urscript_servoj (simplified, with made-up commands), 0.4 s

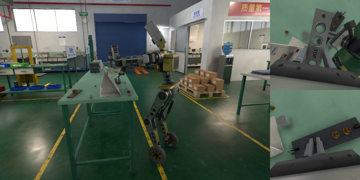R joints 68 -3 -72 60 -133 64 26, 587 112 48, 45 31 -84, 57 -82 0, 11. L joints 82 42 -57 89 -102 102 17, 534 228 220, 23 -10 -97, -41 -91 0, 50. Torso joints 415. Base. Camera -716 1531 424, 57 -78 -26, -81 -58 -2
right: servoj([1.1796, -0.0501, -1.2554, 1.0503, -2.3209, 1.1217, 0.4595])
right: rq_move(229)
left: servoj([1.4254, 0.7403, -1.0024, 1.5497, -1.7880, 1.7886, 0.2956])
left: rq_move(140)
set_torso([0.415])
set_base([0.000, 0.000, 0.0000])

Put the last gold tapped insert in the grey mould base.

right: servoj([1.1738, -0.0485, -1.2605, 1.0533, -2.3268, 1.1183, 0.4640])
right: rq_move(255)
left: servoj([1.4348, 0.7404, -0.9973, 1.5536, -1.7833, 1.7987, 0.2999])
left: rq_move(167)
set_base([0.000, 0.000, -0.0001])
